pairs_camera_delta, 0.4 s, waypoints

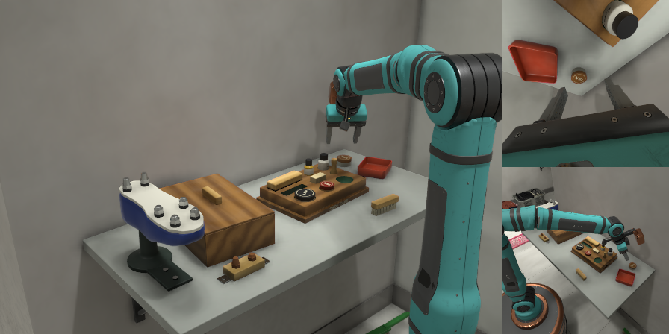R 274 -85 1586, 1 66 75, -100 2 -1, 70. Camera 640, -2 -92 -38

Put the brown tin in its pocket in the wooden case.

position x=+21 y=+17 z=+68 rotation rx=+1.0 ry=+7.9 rz=+2.6
